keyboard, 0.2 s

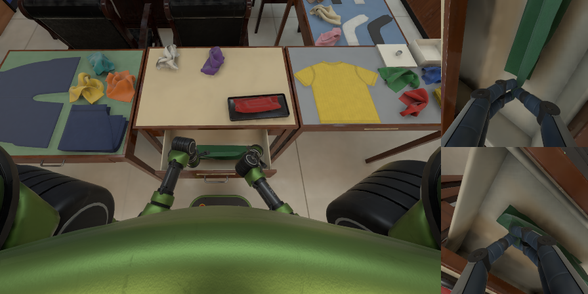R 155 890 309, 0 95 32, -70 22 -67, 0, tips 0 -5 146, 12 3 148, -12 3 147. L -131 889 307, -1 88 48, 24 46 -85, 0, tips 0 3 146, 12 -4 148, -12 -5 147. Base. Head 0 69. Camera 1638, 0 93 36, 100 0 0

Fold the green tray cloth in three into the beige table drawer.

R> f3 s3 L> f3 s3
